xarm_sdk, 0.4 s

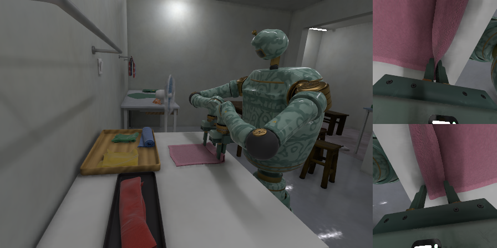R 328 -92 20, 7 1 -100, 100 1 7, 44. L 332 68 19, 1 -1 -100, -100 -1 -1, 7. Base. Camera 686 835 386, -23 -94 -26, -97 22 6
right.set_servo_cartesian([328.1, -91.6, 20.2, 175.8, -0.7, 90.4])
right.set_gripper_position(337)
left.set_servo_cartesian([332.1, 67.5, 19.4, -179.4, -0.6, -89.5])
left.set_gripper_position(52)
base.move(0.0, 0.0, 0.0)

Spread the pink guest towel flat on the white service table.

right.set_servo_cartesian([330.7, -91.3, 19.7, 176.3, -0.5, 90.4])
right.set_gripper_position(291)
left.set_servo_cartesian([332.1, 67.5, 19.4, -179.4, -0.5, -89.5])
left.set_gripper_position(54)
base.move(-0.1, 0.0, 0.0)
